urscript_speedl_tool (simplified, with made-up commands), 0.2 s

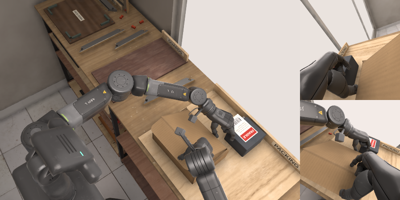R 139 966 422, -37 91 19, 74 16 65, 46, tips 15 5 125, 15 88 125, 7 43 74, -10 40 66, -21 40 59. L 306 1070 530, 22 94 -28, -88 31 36, 29, tips 15 -16 125, 15 -77 126, 6 -43 74, -10 -40 66, -21 -39 59. Base. Camera 1158, 0 83 55, 100 0 0

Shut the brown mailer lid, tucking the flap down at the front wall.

right: speedl(in_tool([0.002, -0.002, 0.001, 0.00, 0.00, 0.00]), a=5)
right: rq_move(135)
right: set_thumb([0.000, 0.000, 0.000])
right: set_index([0.007, -0.001, -0.001])
right: set_middle([0.000, 0.000, 0.000])
right: set_ring([0.000, 0.000, 0.000])
right: set_little([0.000, 0.000, 0.000])
left: speedl(in_tool([0.002, 0.002, -0.003, 0.00, 0.00, 0.00]), a=5)
left: rq_move(178)
left: set_thumb([0.000, 0.000, 0.000])
left: set_index([0.000, 0.000, 0.000])
left: set_middle([0.000, 0.000, 0.000])
left: set_ring([0.000, 0.000, 0.000])
left: set_little([0.000, 0.000, 0.000])
set_base([0.000, 0.000, 0.00])
